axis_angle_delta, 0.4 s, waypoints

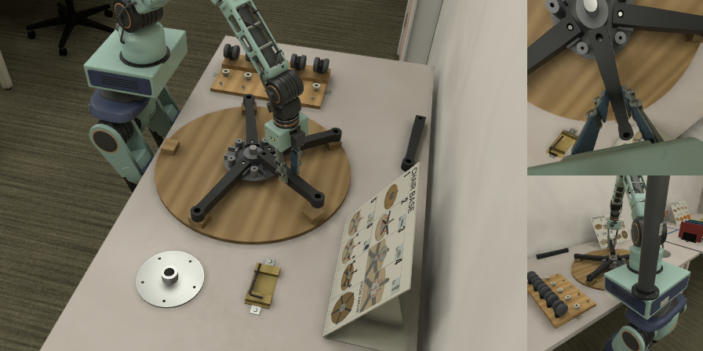R 539 -265 91, 7 6 -100, 57 82 9, 29. Base. Camera 727 -1314 1116, -17 69 -70, 97 25 1

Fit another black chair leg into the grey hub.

position: 0.0 0.1 -0.1; rotation: -0.76 0.65 0.00 0.4; gripper: 1.7
base: 0.0 0.0 0.0
